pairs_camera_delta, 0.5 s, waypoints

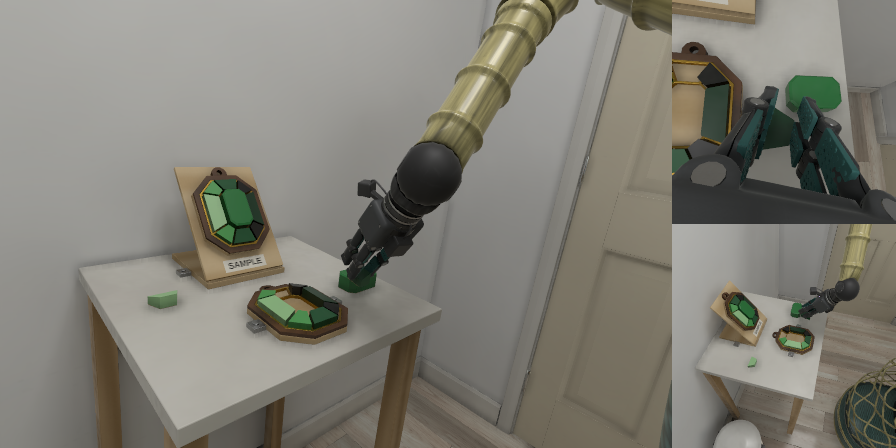R 44 68 699, -37 59 72, 88 -4 48, 24. Base. Camera 325, 11 -96 -26

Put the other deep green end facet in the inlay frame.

position x=-58 y=-4 z=-8 rotation rx=-3.3 ry=+31.4 rz=+8.8 grip=-24 | base forward=+0 left=+0 turn_left=+0.0
